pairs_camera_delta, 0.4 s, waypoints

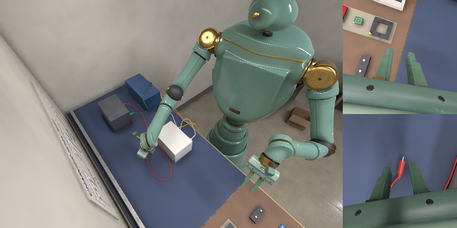R -153 224 1023, -23 49 84, 45 -71 54, 31. L 308 294 732, -44 84 32, -70 -54 47, 24. Base. Camera 1778, -3 -63 -77

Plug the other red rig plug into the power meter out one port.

R: position x=+3 y=+23 z=+27 | L: position x=+0 y=+0 z=+0 | base forward=+0 left=+0 turn_left=+0.0
